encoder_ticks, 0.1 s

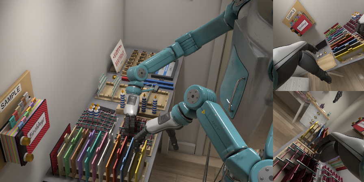R joints 42 26 -60 76 80 -47 -50, 468 -52 89, 4 15 -99, 25 95 16, 11, tips 15 34 124, 24 61 125, 6 59 125. L joints 40 59 -48 139 35 -89 64, 391 230 266, 0 0 -100, -100 0 0, 96, tips 15 12 123, 21 -106 124, 4 -106 125. Torso joints 436. Base. Camera 480 1007 1016, -2 -82 -57, -100 0 3
2529,2341,1368,2913,2963,1518,1481,11,15,34,124,24,61,125,6,59,125,2504,2716,1500,3628,2448,1040,2775,96,15,12,123,21,-106,124,4,-106,125,436,0,0,2048

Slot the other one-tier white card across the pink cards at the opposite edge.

2534,2393,1374,3025,2893,1515,1631,9,15,34,125,24,60,125,7,59,125,2504,2716,1500,3628,2447,1040,2776,96,15,12,123,21,-106,124,4,-106,125,436,0,0,2048
